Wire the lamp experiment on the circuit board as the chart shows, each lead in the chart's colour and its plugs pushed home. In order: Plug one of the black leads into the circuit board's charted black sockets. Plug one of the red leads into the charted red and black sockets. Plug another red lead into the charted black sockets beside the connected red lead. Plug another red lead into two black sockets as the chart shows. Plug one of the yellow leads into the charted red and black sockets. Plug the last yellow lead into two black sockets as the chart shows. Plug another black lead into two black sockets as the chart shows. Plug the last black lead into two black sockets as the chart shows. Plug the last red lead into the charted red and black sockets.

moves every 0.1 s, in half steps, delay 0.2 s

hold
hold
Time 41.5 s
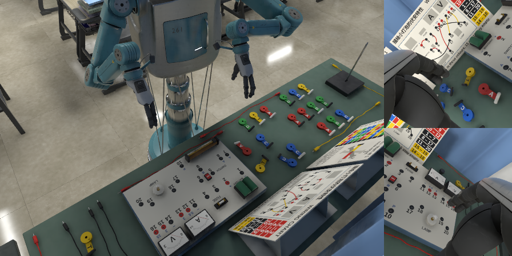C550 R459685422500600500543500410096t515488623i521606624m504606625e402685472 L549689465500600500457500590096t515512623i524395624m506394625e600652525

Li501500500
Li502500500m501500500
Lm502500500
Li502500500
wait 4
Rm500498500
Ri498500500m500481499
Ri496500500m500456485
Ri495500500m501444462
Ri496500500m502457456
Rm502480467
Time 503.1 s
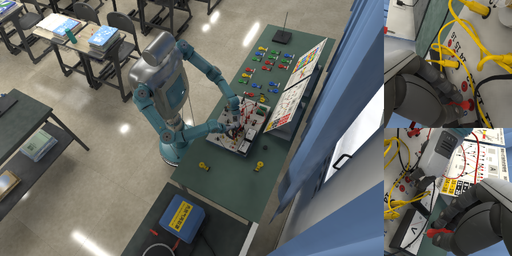C557 R529853454532589468571500571005t516535624i524554625m507556626e428814439 L545883485544589488526500597003t515465625i524450625m506444626e504829577

hold
L502504502t501484495
L502508502t501483494i498506498m499510495
L502512502t502482494m499511495
L502516504t502480493i497508497m499512494
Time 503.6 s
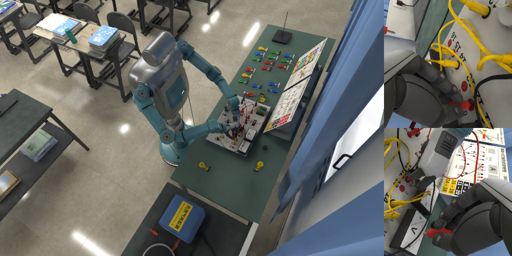C557 R529853454532589468571500571005t516535624i524554625m507556626e428814439 L545883485544589488526500597002t515465625i524451625m506444626e504829577

L504518504t503478491i497508496m500513493
L504520504t503477491i497509496m500514493
hold
Li497509496
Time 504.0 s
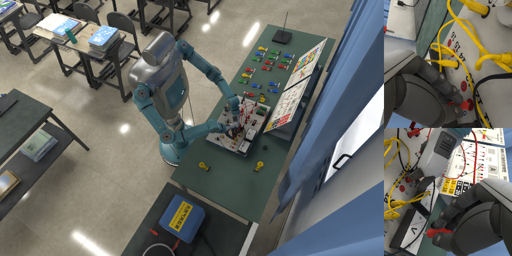C557 R528853454532589468571500571005t516535624i524554625m507556626e428814439 L545883485544589487526501597002t514465624i524451625m506445626e503829577

hold
hold
hold
L503518506
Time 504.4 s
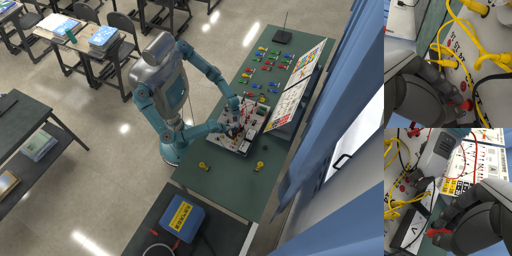C557 R528853454532589468571500571005t516535624i524554625m507556626e428814439 L545884484544589487526501596002t515465624i524452625m508444626e503829577

L503520506
L505524507
L505526509
L505526509
L505524509
L507526511
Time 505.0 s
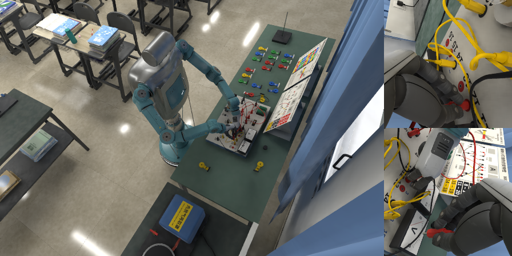C557 R528853454532589468571500571005t516535624i524554625m507556626e428814439 L545885484544589487526501596002t515464624i524451625m508444626e503830577

L507528511
hold
hold
L503516506502500500500t503479492i497507497m497512494
L502506502500500500500t502489496i500499499m498505497
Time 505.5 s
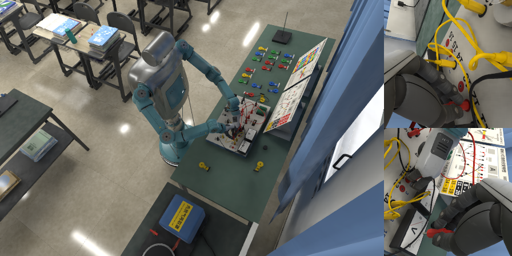C557 R528853454532589468571500571005t516535624i524554625m507556626e428814439 L545885484544589486526502596002t515464624i524451625m508444626e503830577

L502502500t501501499i500492500m499496498
L502500500t501506500i501488501m500493499
L500498498t501507501i500487501m500494499
L498494498t500506501i500488501m500495500
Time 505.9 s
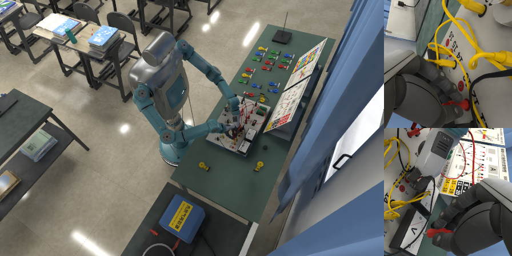C557 R529853454532589468571500571005t516535624i524554625m507556626e428814439 L545885485544589486526502596005t515464624i524447624m507441626e503830578

L496490500t500502500i499495500m500498500
L494484503i500499500m499500500
L483466506i500502500m500501500
R500502502500498500500 L475446509m500501500
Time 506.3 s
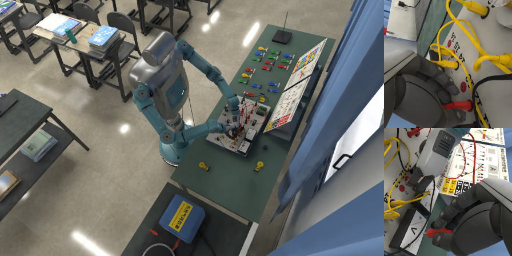C557 R529853454532589468571500571005t516535624i524554625m507556626e428814439 L545883485544589486526502596020t515470624i524435626m507435625e503830578

R498502516500492500500 L466428519
R495506534500486502500 L462422534
R491510563502474502500 L470436561
R487516591502462502500 L483454587
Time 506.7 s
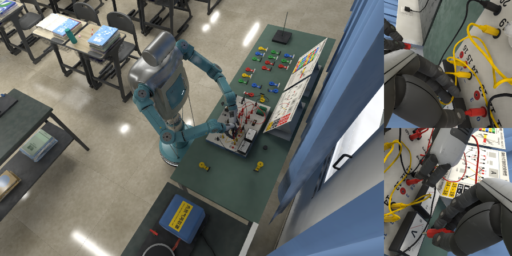C557 R529854456533589469568500573005t516535624i524554625m507556626e428814439 L539870488544588486526502596018t515470624i524437626m506436625e505830584

R485518611502454504500 L497470608502500502500
R484518619502448504500 L504478621
R483520621504448504500 L507482625
R483520621504448504500 L507484625502500500500
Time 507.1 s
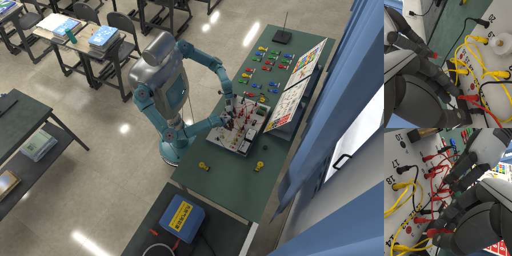C557 R526857477539590481544501590005t516535624i524554625m507556626e431816442 L536860507544589486526502596018t515470624i524437626m506436625e507829602

R485520621502448504500 L507484625
R486520619502448504500 L507482623502500502500
R486522613504452504500 L506482617502500502500
R488526601504456504500 L505484607
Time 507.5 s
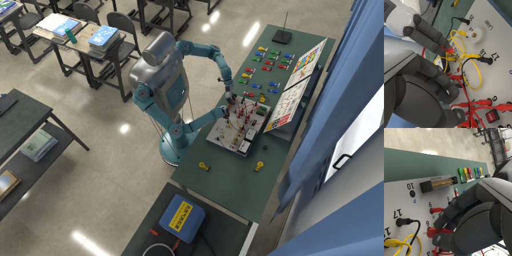C557 R522861504540592498505500600005t516535624i524554625m507556626e439819452 L537857535544589487526501597018t515470624i524437626m506436625e505823628

R490536575502468502500 L504490579502500500500
R493546548500480500500 L505494549
R498552522500490500500 L504498523
R501550506
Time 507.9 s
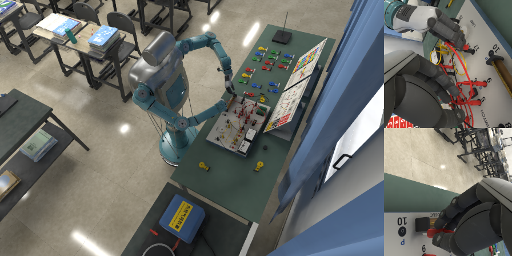C557 R520868524537592511477498597005t516535624i524554625m507556626e447820466 L537854555544589488526500597018t515470624i524437626m506436625e500808648

R500538500e499506510
R500524498 L500500500
R500510498
hold
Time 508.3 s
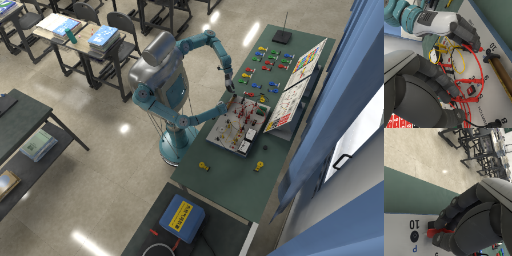C557 R520878526537592512474498597005t516535624i524554625m507556626e447823471 L538853556544589488526500597018t515470624i524437626m506436625e499805651

hold
R500506500498500502500
R502510498494500503500e512490505
R502510500496500504500e512488503
R502510500e506492501
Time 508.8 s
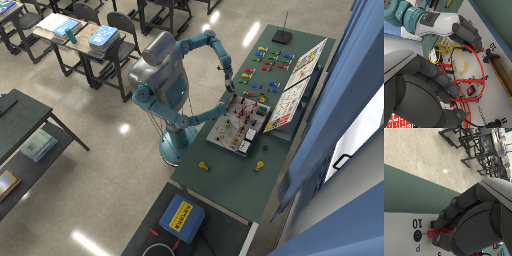C557 R520879526536593511474499597005t516535624i524554625m507556626e447823472 L538853556544589488526500597018t515470624i524437626m506436625e499805651

R500508500e502494500
R500506498e502494498
R500506498e502494498
R500506500e502496498
